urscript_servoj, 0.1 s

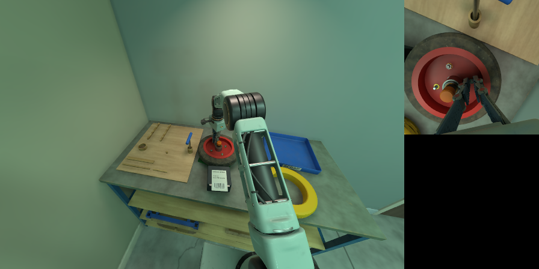R joints -21 54 -7 65 6 60 -113, 639 187 988, 1 0 -100, 80 60 1, 12. Torso joints 448. Base. Camera 3 151 1592, 74 14 -65, 19 -98 0
servoj([-0.3614, 0.9421, -0.1160, 1.1375, 0.1047, 1.0558, -1.9737])
rq_move(233)
set_torso([0.448])
set_base([0.000, 0.000, 0.0000])

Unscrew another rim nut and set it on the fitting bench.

servoj([-0.3274, 0.9473, -0.0494, 1.1245, 0.0375, 1.0664, -2.3846])
rq_move(255)
set_base([0.000, 0.000, 0.0003])
